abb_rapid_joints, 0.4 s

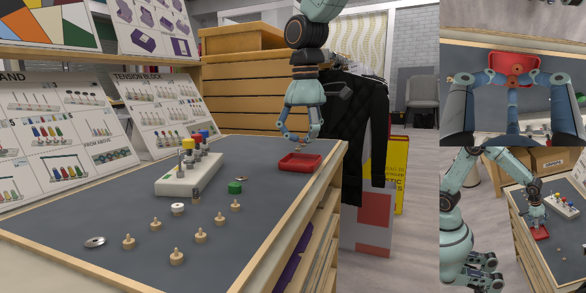R joints 27 21 107 7 42 -99, 398 -210 73, 0 0 -100, 39 92 0, 21, tips 0 -19 132, 16 8 132, -16 9 132. Torso joints 156. Base. Camera 228 502 221, 48 -85 -21, -87 -49 -4
MoveAbsJ [26.9,20.5,107.2,7.4,42.5,-98.7], vmax, fine, tool0;
g_MoveTo 21.2;
Set_thumb [0.0,-19.4,132.2];
Set_index [15.5,8.4,132.2];
Set_middle [-16.5,8.9,132.5];
Set_torso [156.1];
Set_base [0.0,0.0,0.0];

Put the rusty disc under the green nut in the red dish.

MoveAbsJ [26.6,23.2,108.0,7.8,39.0,-99.0], vmax, fine, tool0;
g_MoveTo 6.3;
Set_thumb [0.0,-16.6,130.2];
Set_index [11.9,6.6,129.9];
Set_middle [-12.5,6.5,130.4];
Set_base [-0.2,0.1,0.0];
